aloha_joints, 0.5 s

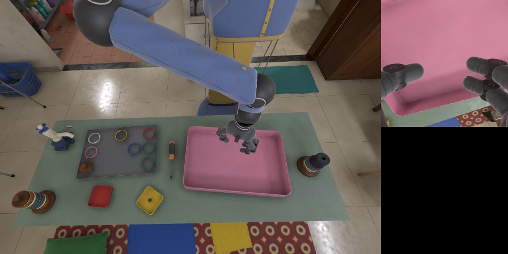R joints 98 33 -111 111 -71 0 104, 696 -122 186, 1 1 -100, 45 89 2, 56, tips 0 -40 164, 15 39 166, -15 38 166. Torso joints 819. Base. Camera 997 -295 914, -48 -3 -88, 1 100 -4
[1.714, 0.570, -1.946, 1.940, -1.237, -0.008, 1.819, 0.37, 0.000, -0.040, 0.164, 0.015, 0.039, 0.166, -0.015, 0.038, 0.166, 0.819, 0.000, 0.000, 0.000]

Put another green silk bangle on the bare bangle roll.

[1.748, 0.794, -1.994, 2.006, -1.241, -0.025, 1.793, 0.37, 0.000, -0.040, 0.164, 0.015, 0.039, 0.166, -0.015, 0.039, 0.166, 0.818, 0.000, 0.000, 0.000]
